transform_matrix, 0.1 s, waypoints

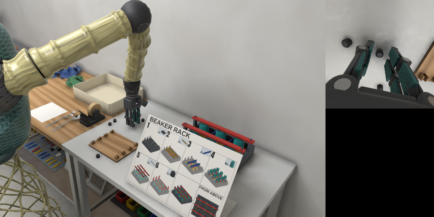R 682 -39 34, 0 -1 -100, -97 -23 1, 35. Camera -37 -1252 926, 52 69 -50, 81 -59 2
matrix: 0.232 -0.973 -0.004 0.682 -0.973 -0.232 -0.005 -0.039 0.004 0.005 -1.000 0.034; gripper: 0.035

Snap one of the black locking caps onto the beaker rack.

matrix: 0.229 -0.973 -0.007 0.681 -0.973 -0.229 0.003 -0.038 -0.004 0.006 -1.000 0.021
